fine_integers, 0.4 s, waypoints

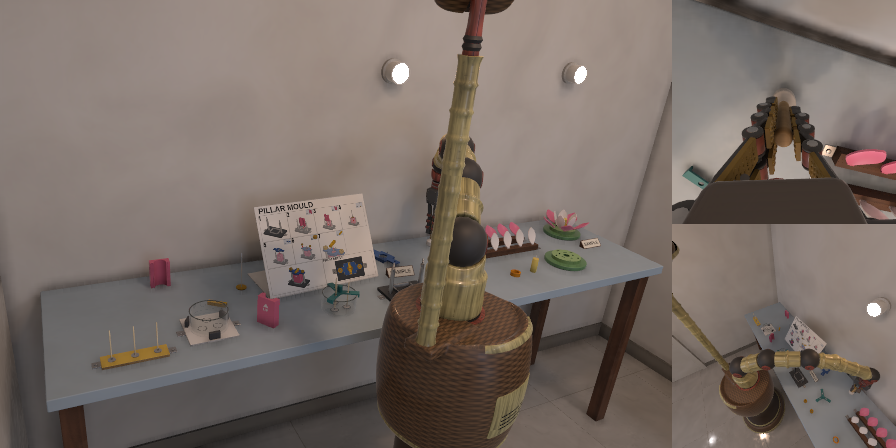R 535 -640 76, 0 -1 -100, 1 -100 1, 13. Base. Camera -644 1179 938, 64 -67 -38, -70 -71 7
53498,-63968,7578,31353,145,-37,1342,0,0,0

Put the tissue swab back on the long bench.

53489,-63909,7092,31354,147,-39,10,21,0,-1
